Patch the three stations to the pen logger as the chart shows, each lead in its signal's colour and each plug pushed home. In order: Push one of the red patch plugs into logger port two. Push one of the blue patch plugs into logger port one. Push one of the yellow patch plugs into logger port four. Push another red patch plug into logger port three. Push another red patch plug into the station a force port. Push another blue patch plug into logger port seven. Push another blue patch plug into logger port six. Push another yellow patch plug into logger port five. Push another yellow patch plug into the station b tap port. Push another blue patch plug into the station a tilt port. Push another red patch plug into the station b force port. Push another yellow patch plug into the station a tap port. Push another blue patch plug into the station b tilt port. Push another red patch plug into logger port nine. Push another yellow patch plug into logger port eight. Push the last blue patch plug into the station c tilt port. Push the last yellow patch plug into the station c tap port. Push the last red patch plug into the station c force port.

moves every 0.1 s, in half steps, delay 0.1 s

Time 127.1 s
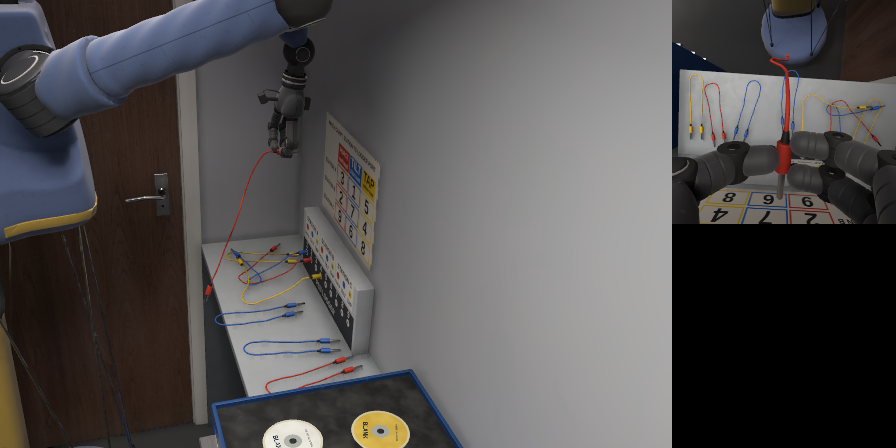C527 R473657660486599496468500595007t500485658i515514659m485513660e483542558

hold
hold
hold
hold
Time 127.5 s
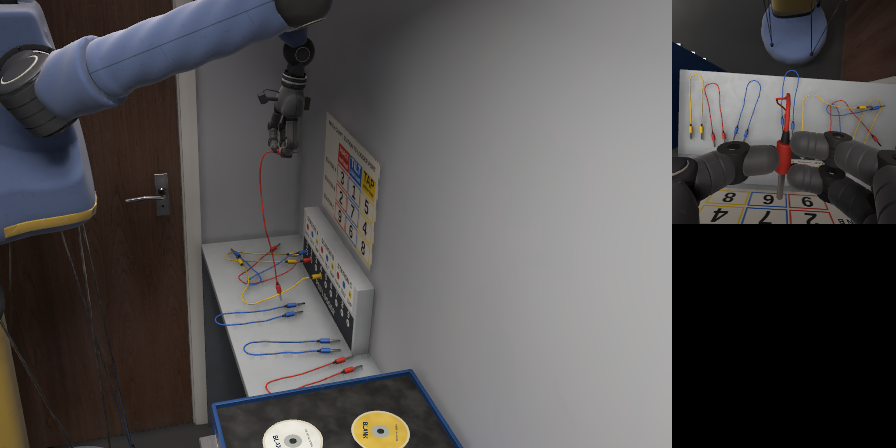C527 R473657660486599496468500595007t500485658i515514659m485513660e483542558

hold
hold
hold
hold
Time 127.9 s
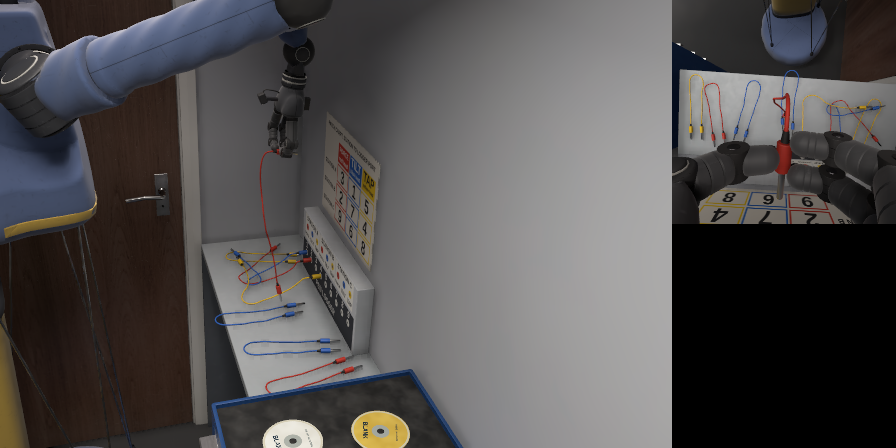C527 R473657660486599496468500595007t500485658i515514659m485513660e483542558

hold
hold
hold
hold
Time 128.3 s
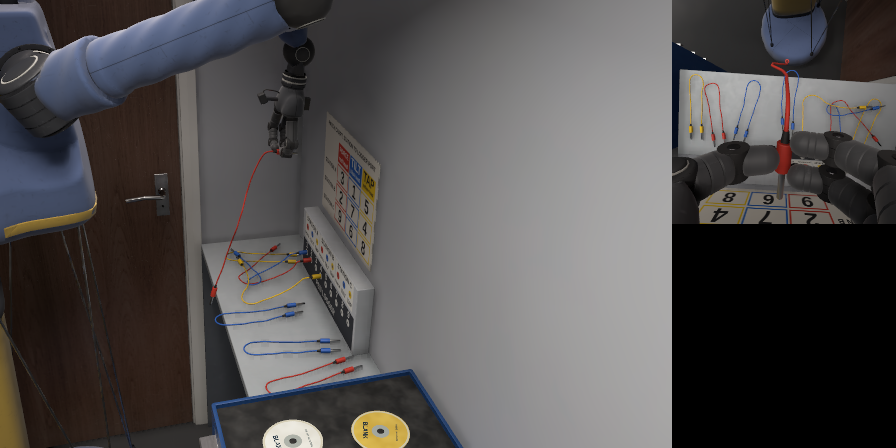C527 R473657660486599496468500595007t500485658i515514659m485513660e483542558

hold
hold
hold
hold
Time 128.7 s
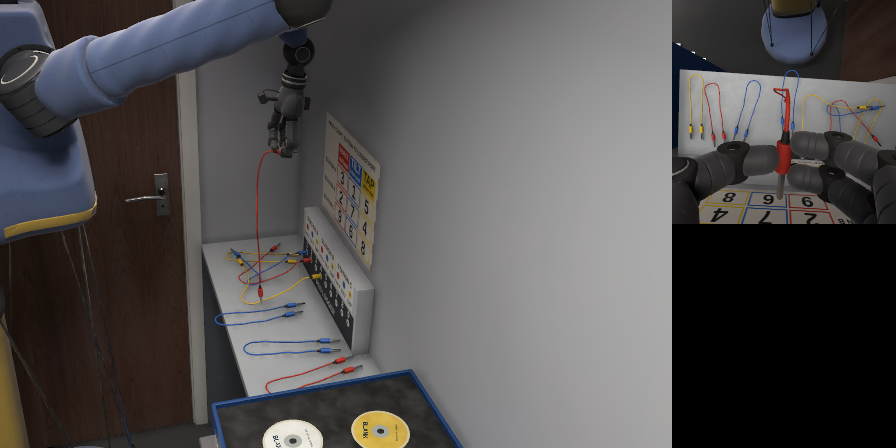C527 R473657660486599496468500595007t500485658i515514659m485513660e483542558

Rt500508495i500495498
hold
hold
hold
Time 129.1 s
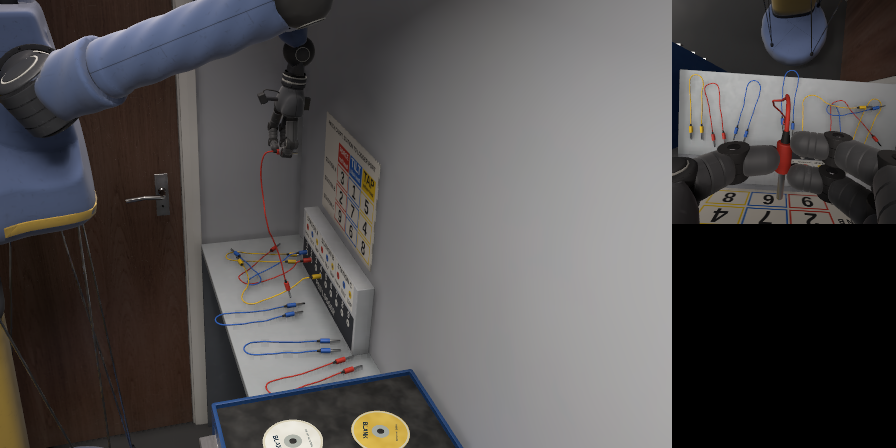C527 R473657660486599496468500595007t500485658i515514659m485514660e483542558

hold
hold
hold
hold
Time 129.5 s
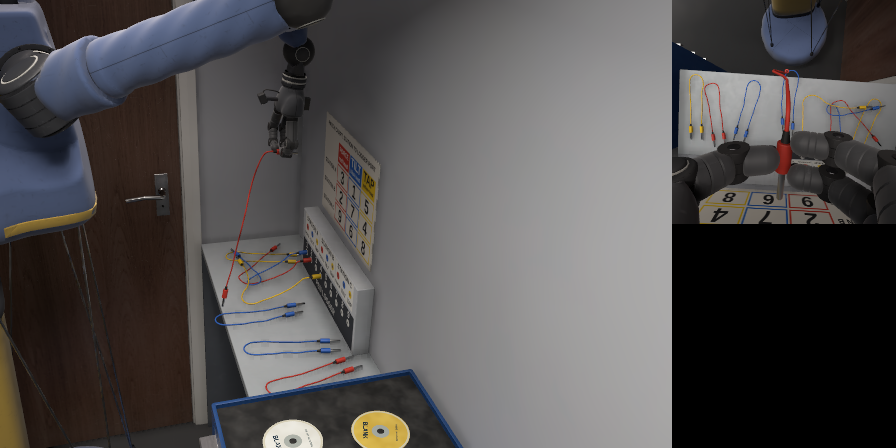C527 R473657660486599496468500595007t500485658i515514659m485514660e483542558

hold
hold
hold
hold
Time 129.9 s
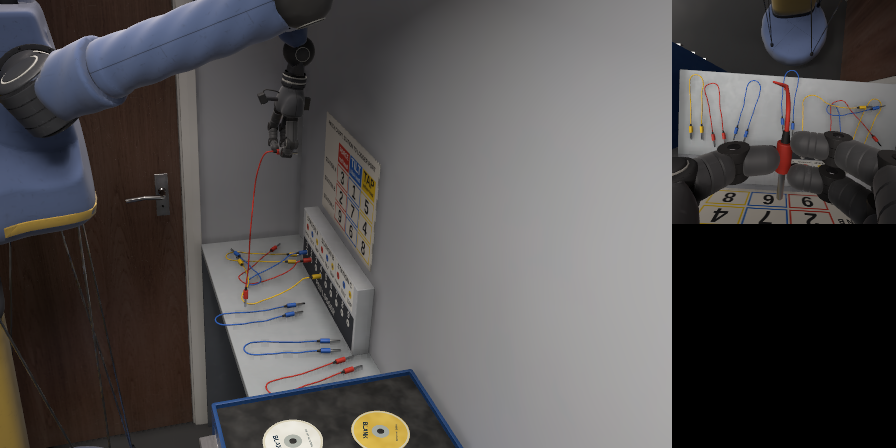C527 R473657660486599496468500595007t500485658i515514659m485514660e483542558

hold
hold
hold
hold
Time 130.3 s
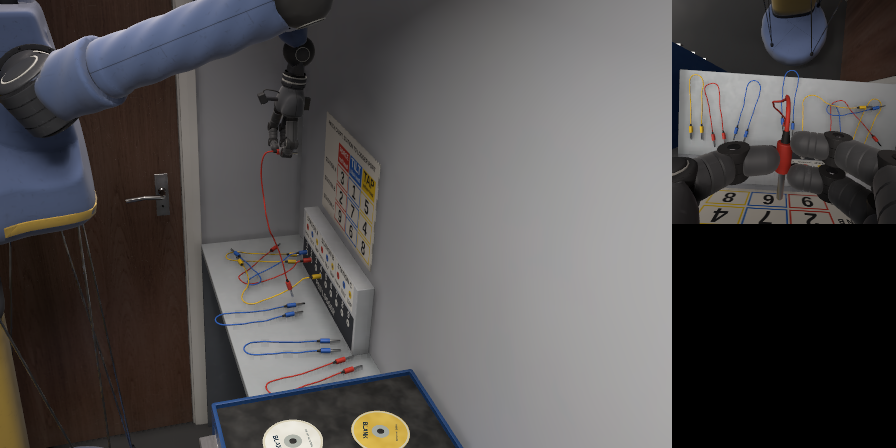C527 R473657660486599496468500595007t500485658i515514659m485514660e483542558

hold
hold
hold
hold
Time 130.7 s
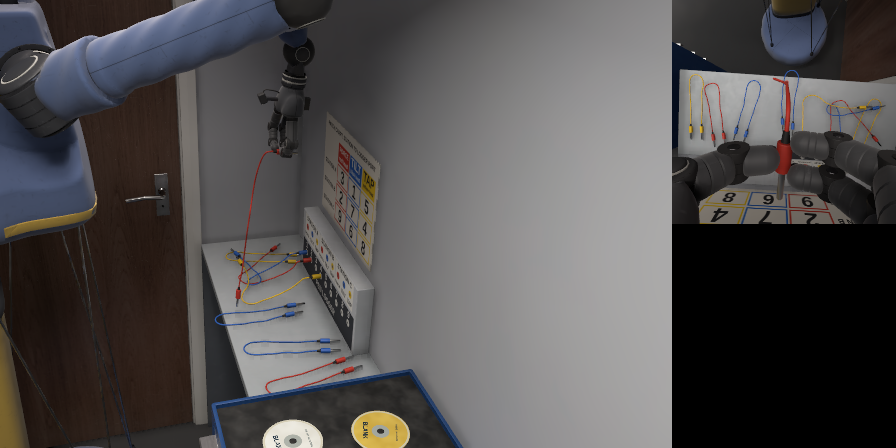C527 R473657660486599496468500595007t500485658i515514659m485514660e483542558

hold
hold
hold
hold
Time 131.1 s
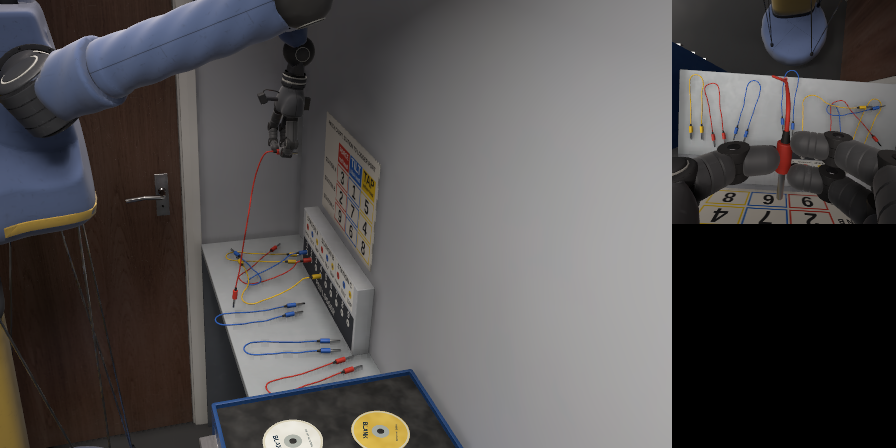C527 R473657660486599496468500595007t500485658i515514659m485514660e483542558

hold
hold
hold
hold
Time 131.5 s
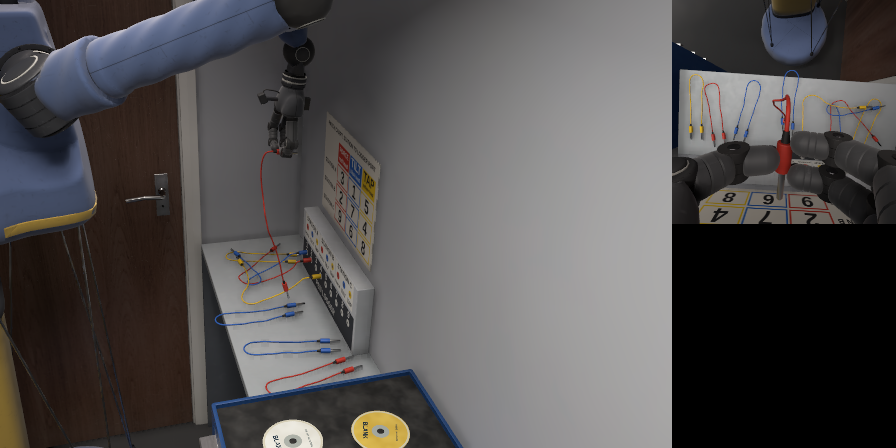C527 R473657660486599496468500595007t500485658i515514659m485514660e483542558

hold
hold
hold
hold
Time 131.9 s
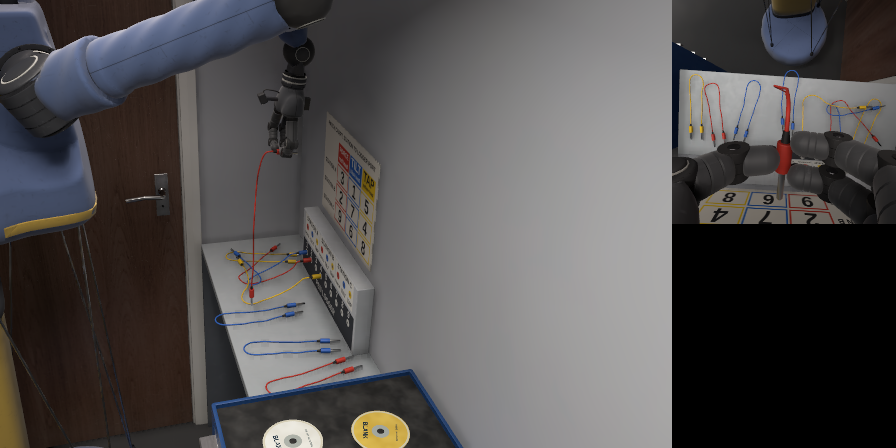C527 R473657660486599496468500595007t500485658i515514659m485514660e483542558

hold
hold
hold
hold
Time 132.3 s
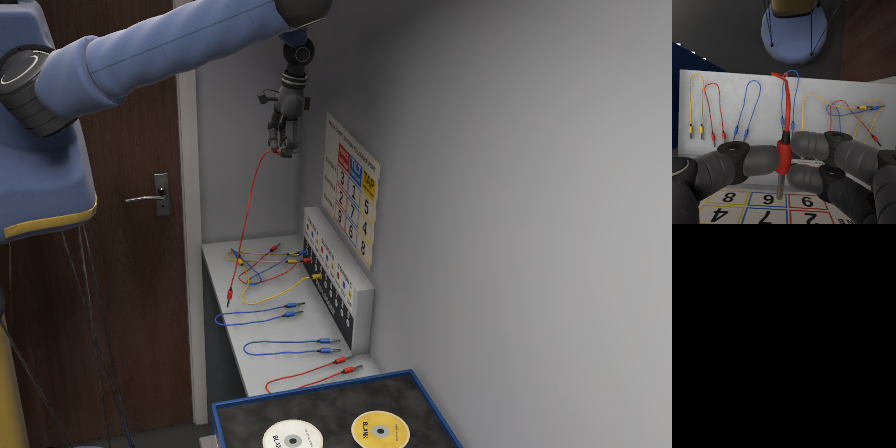C527 R473657660486599496468500595007t500485658i515514659m485514660e483542558

hold
hold
hold
hold
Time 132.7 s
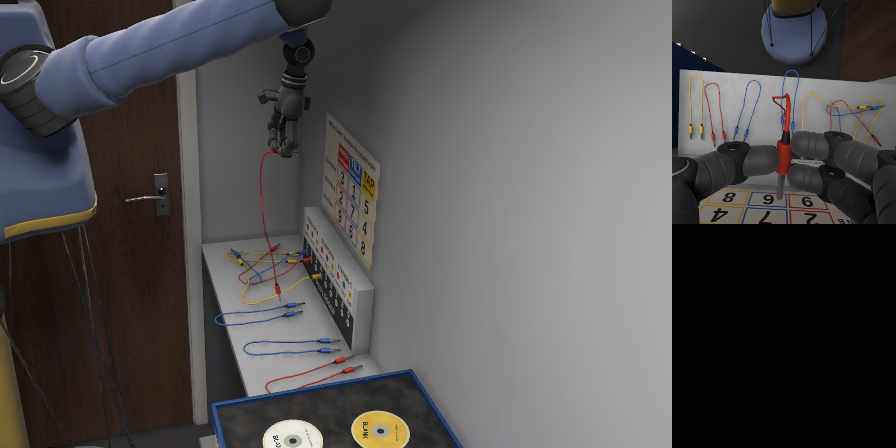C527 R473657660486599496468500595007t500485658i515514659m485514660e483542558

hold
hold
hold
hold
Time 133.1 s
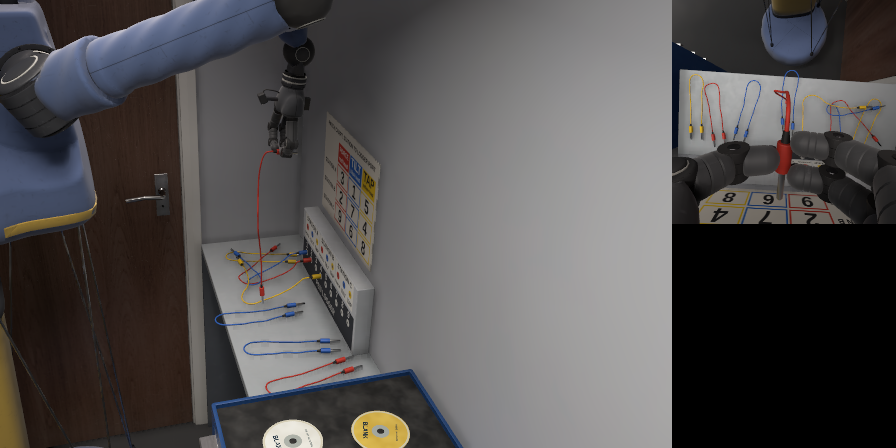C527 R473657660486599496468500595007t500485658i515514659m485514660e483542558

hold
hold
hold
hold
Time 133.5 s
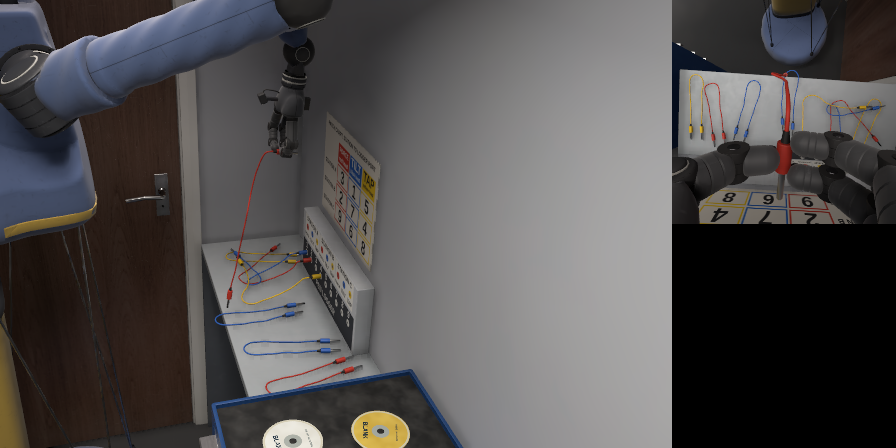C527 R473657660486599496468500595007t500485658i515514659m485514660e483542558

hold
hold
hold
hold
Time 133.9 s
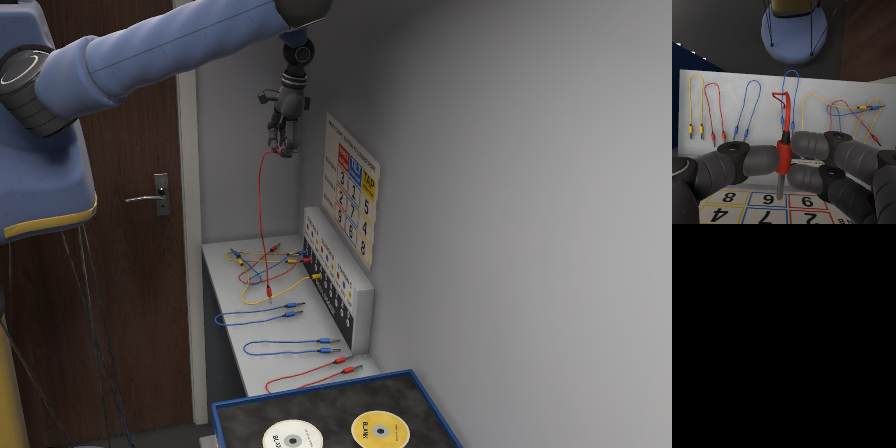C527 R473657660486599496468500595007t500485658i515514659m485514660e483542558

hold
hold
hold
hold
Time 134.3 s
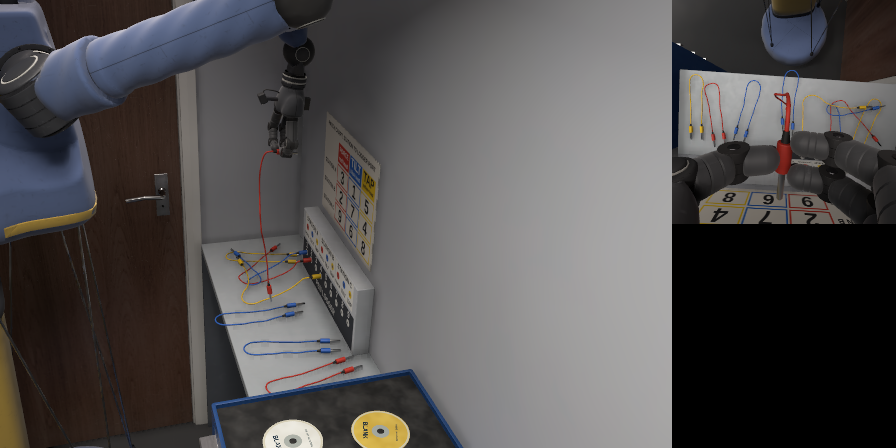C527 R473657660486599496468500595007t500485658i515514659m485514660e483542558

hold
hold
hold
hold
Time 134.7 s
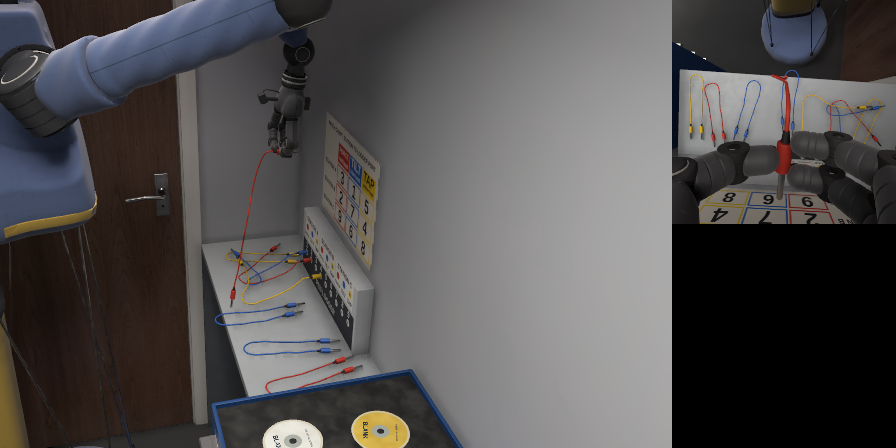C527 R473657660486599496468500595007t500485658i515514659m485514660e483542558

hold
hold
hold
hold
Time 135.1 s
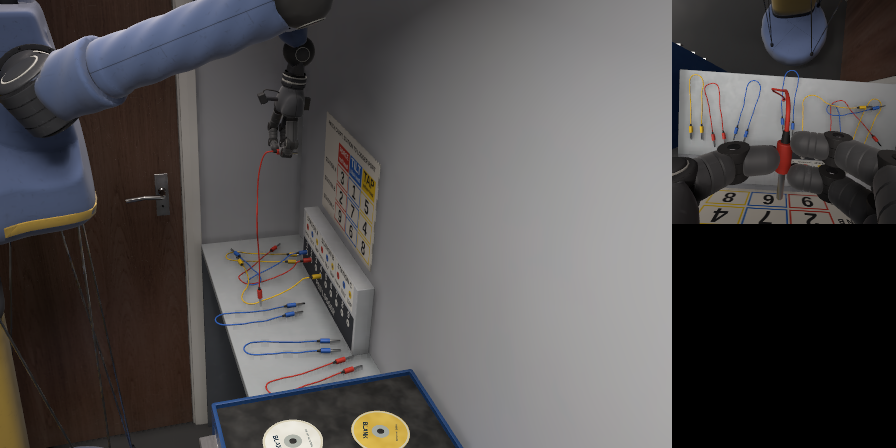C527 R473657660486599496468500595007t500485658i515514659m485514660e483542558

hold
hold
Rt500507496
hold
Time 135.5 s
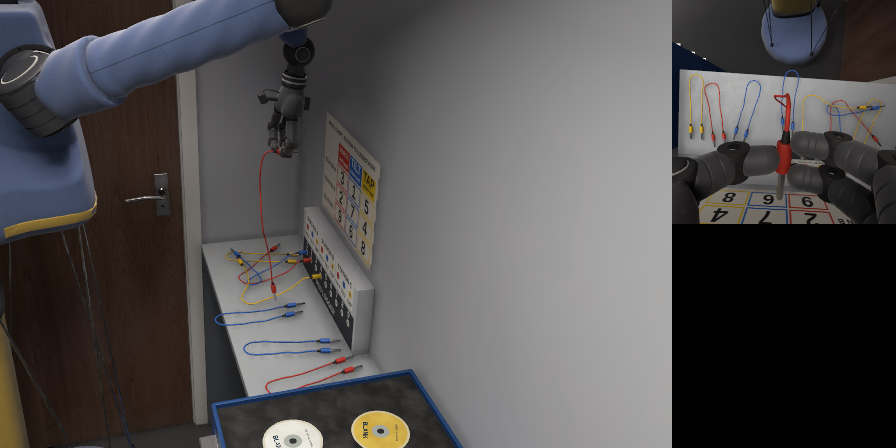C527 R473657660486599496468500595007t500485658i515514659m485514660e483542558

hold
hold
hold
hold
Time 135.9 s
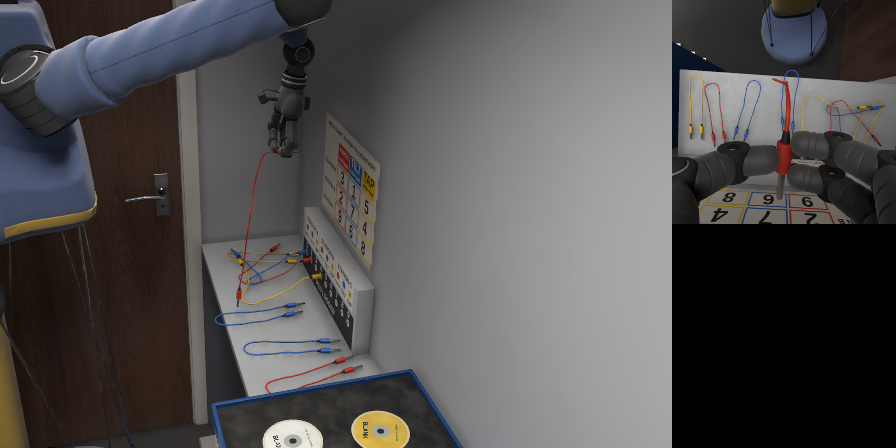C527 R473657660486599496468500595007t500485658i515514659m485514660e483542558

hold
hold
hold
hold
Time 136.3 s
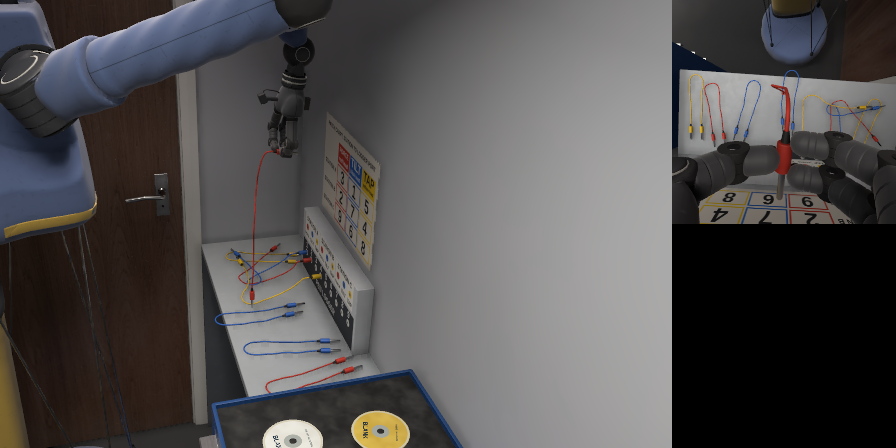C527 R473657660486599496468500595007t500485658i515514659m485514660e483542558

hold
hold
hold
hold
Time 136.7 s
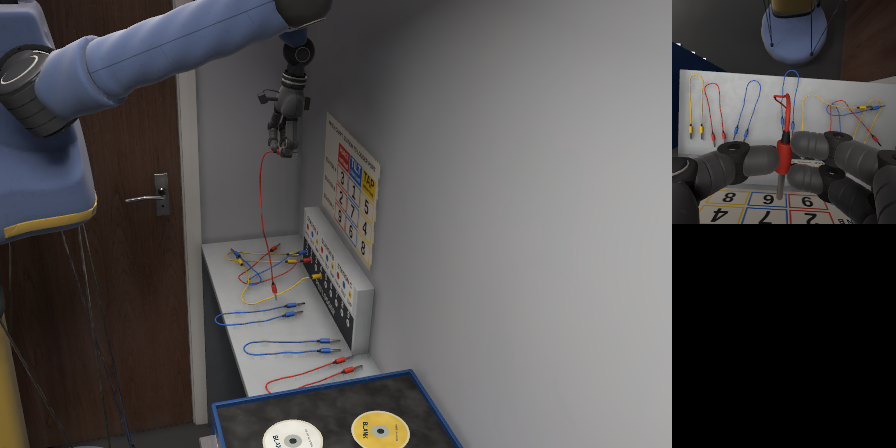C527 R473657660486599496468500595007t500485658i515514659m485514660e483542558

hold
hold
hold
hold
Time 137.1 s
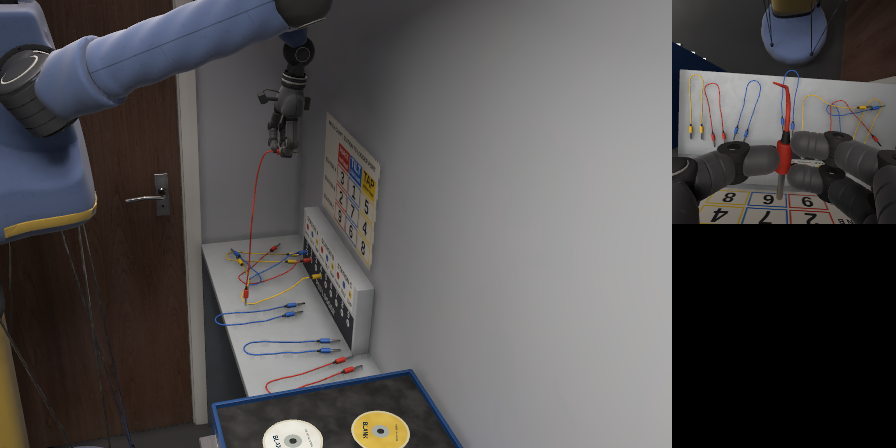C527 R473657660486599496468500595007t500485658i515514659m485514660e483542558

hold
hold
hold
hold
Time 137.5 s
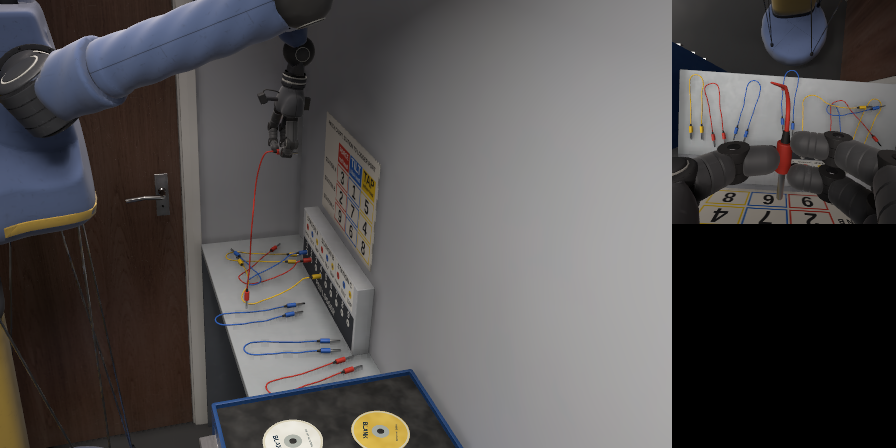C527 R473657660486599496468500595007t500485658i515514659m485514660e483542558

hold
hold
hold
hold
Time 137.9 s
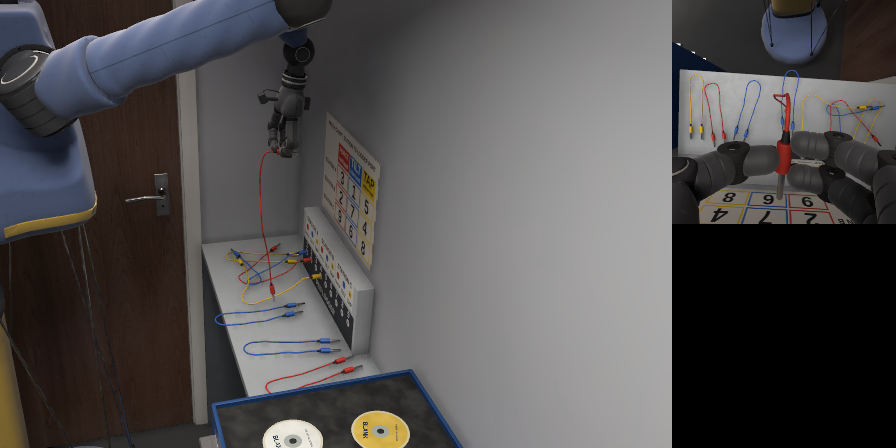C527 R473657660486599496468500595007t500485658i515514659m485514660e483542558

hold
hold
hold
hold
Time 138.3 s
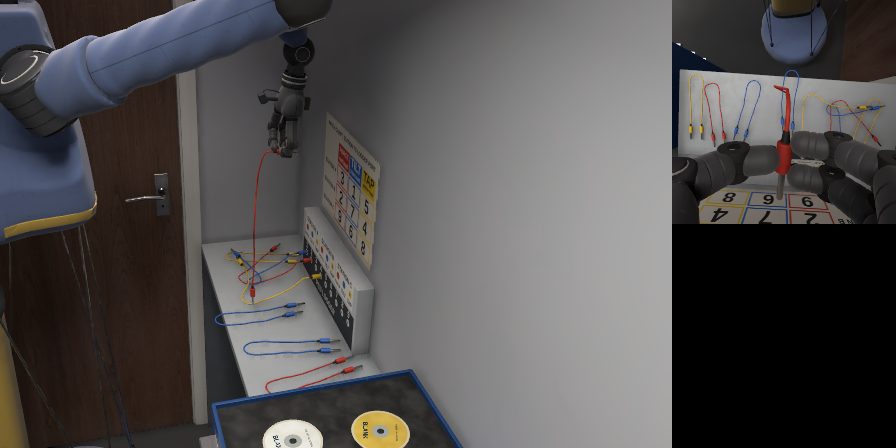C527 R473657660486599496468500595007t500485658i515514659m485514660e483542558

hold
hold
hold
hold
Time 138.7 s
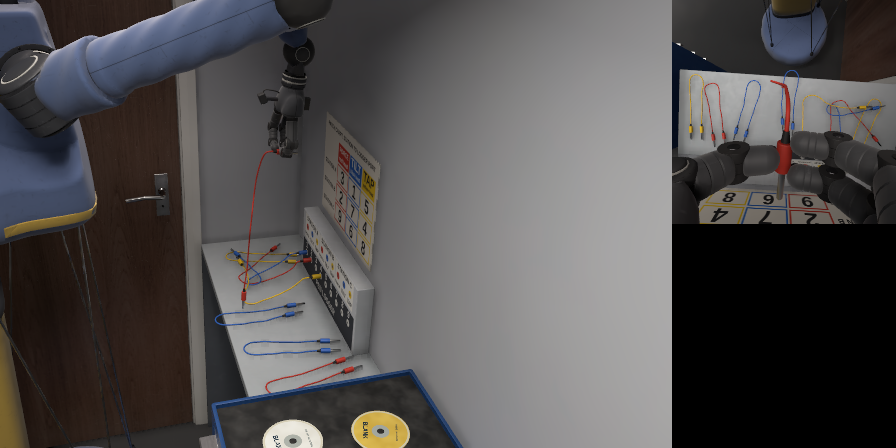C527 R473657660486599496468500595007t500485658i515514659m485514660e483542558

hold
hold
hold
hold
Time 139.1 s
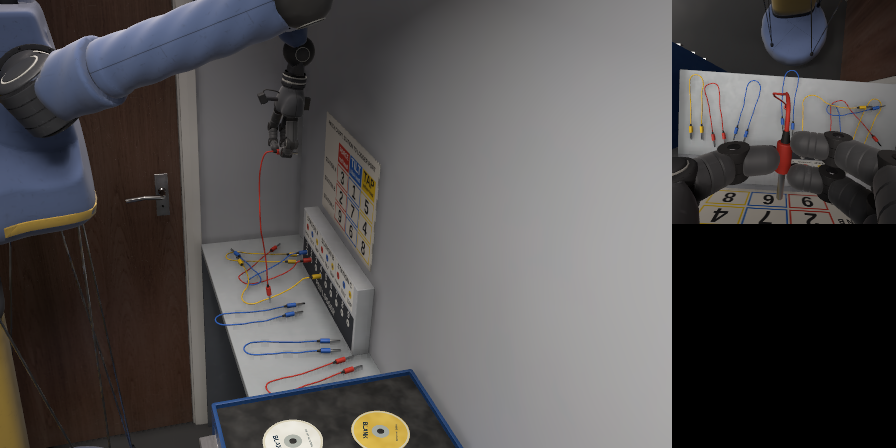C527 R473657660486599496468500595007t500485658i515514659m485514660e483542558

hold
hold
hold
hold
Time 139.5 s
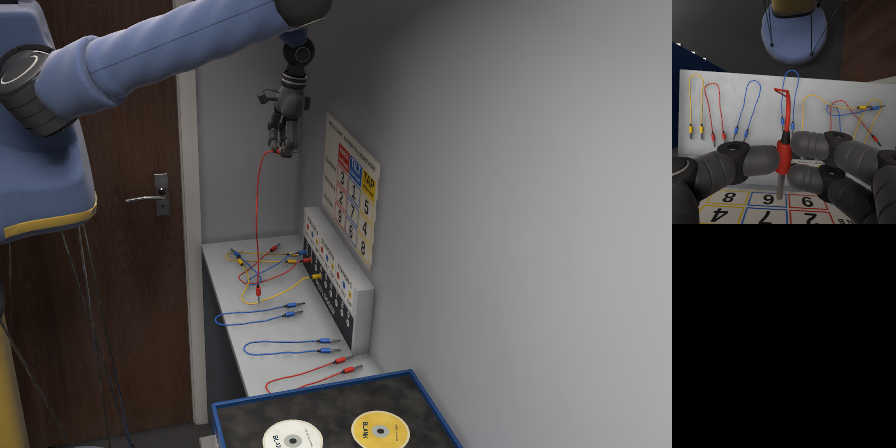C527 R473657660486599496468500595007t500485658i515514659m485514660e483542558

hold
hold
hold
hold
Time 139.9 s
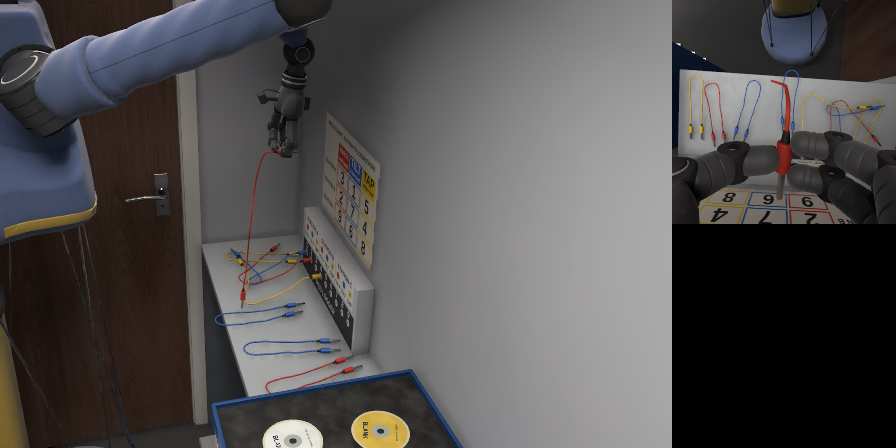C527 R473657660486599496468500595007t500485658i515514659m485514660e483542558

hold
hold
hold
hold
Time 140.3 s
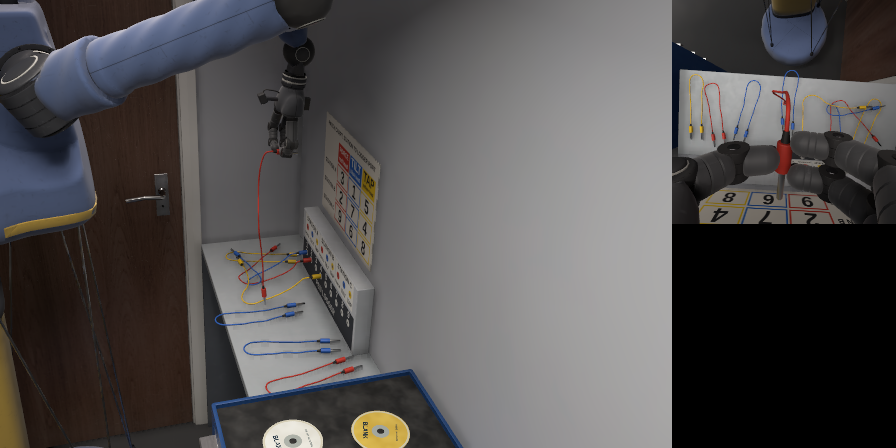C527 R473657660486599496468500595007t500485658i515514659m485514660e483542558

hold
hold
hold
hold
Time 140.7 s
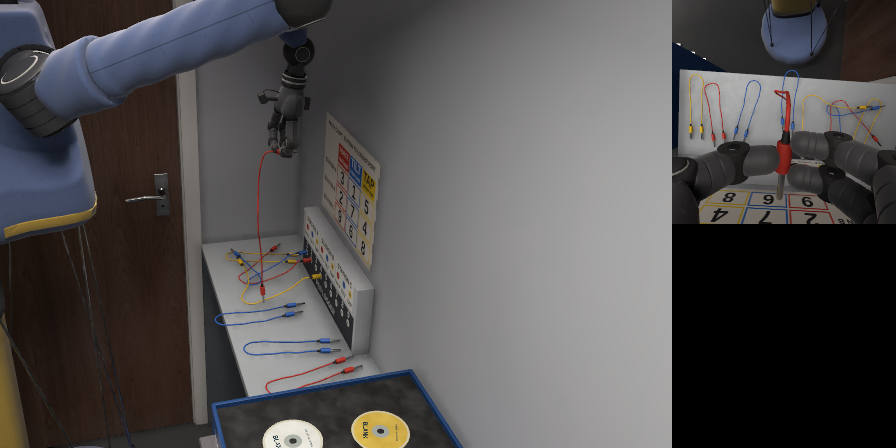C527 R473657660486599496468500595007t500485658i515514659m485514660e483542558

hold
hold
hold
hold
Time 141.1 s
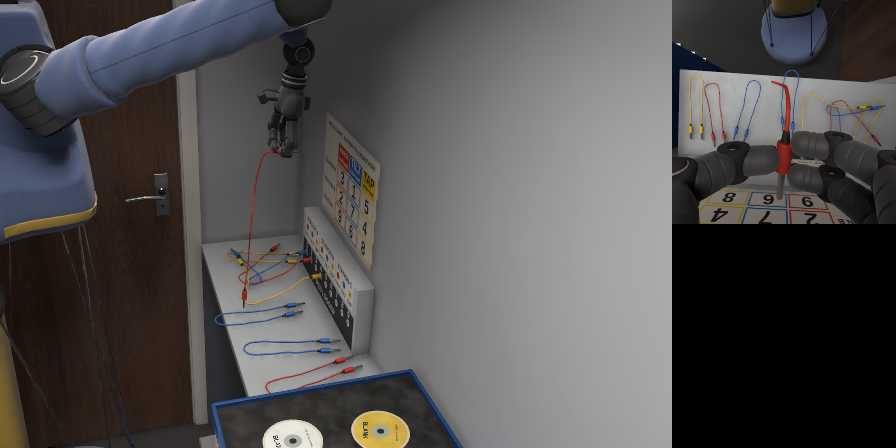C527 R473657660486599496468500595007t500485658i515514659m485514660e483542558

hold
hold
hold
hold
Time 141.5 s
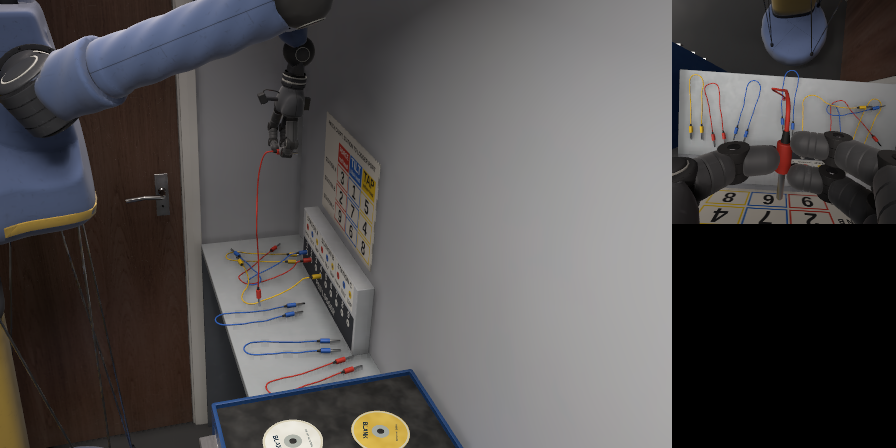C527 R473657660486599496468500595007t500485658i515514659m485514660e483542558

hold
hold
hold
hold
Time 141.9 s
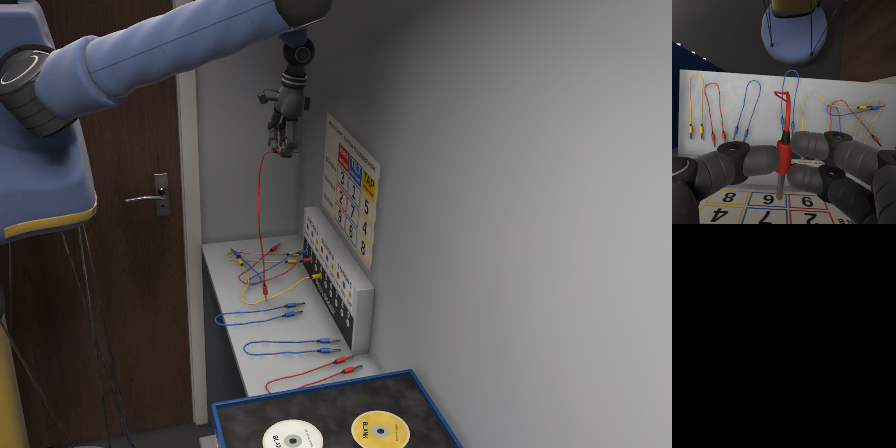C527 R473657660486599496468500595007t500485658i515514659m485514660e483542558

hold
hold
hold
hold
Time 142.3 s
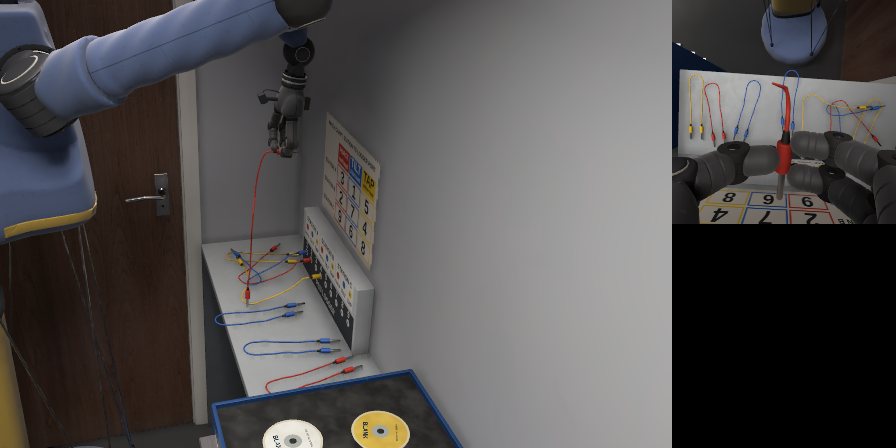C527 R473657660486599496468500595007t500485658i515514659m485514660e483542558

hold
hold
Rt500507497i500494497m500493496
hold
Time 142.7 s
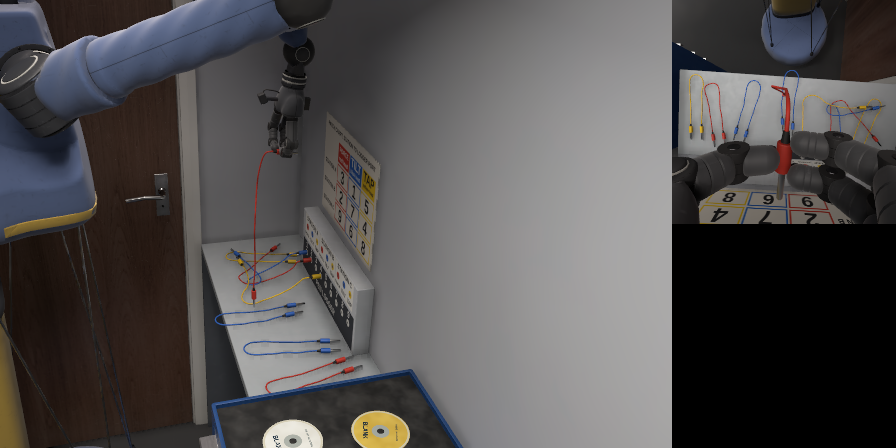C527 R473657660486599496468500595007t500485658i515514659m485513659e483542558

hold
hold
hold
hold
